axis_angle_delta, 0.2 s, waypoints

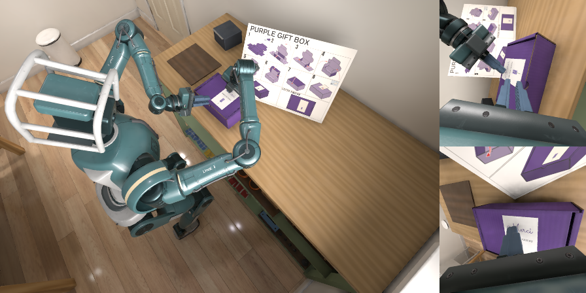R 533 -15 936, -1 46 -89, 16 -88 -45, 0. L 417 3 950, 87 -24 -43, -44 -1 -90, 12. Base. Camera 145 -550 1698, 21 41 -89, 77 -63 -11

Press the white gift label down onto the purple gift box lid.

right position: -2.5 0.1 1.0; rotation: -0.68 -0.73 0.04 0.1; gripper: 0.0
left position: 0.3 3.6 2.0; rotation: -0.03 1.00 0.00 8.6
base: 0.0 0.1 0.0
